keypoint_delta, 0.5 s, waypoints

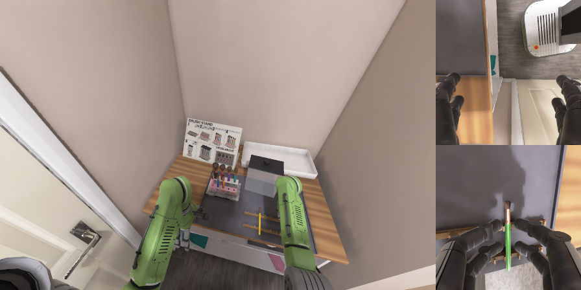R 349 728 337, 28 96 -5, 94 -28 -21, 15, tips 18 -15 147, 18 16 147, -18 16 147, -18 -16 147. L -111 622 254, 5 100 3, -26 4 -96, 126, tips 18 74 147, 18 -74 147, -18 -74 147, -18 74 147. Base. Camera 1609, 0 62 78, 100 0 0

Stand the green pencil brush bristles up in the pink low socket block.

R506505498501500496501499495t500501500i500500500m500500500r500501500 L500500500500500500500500500 B500500500
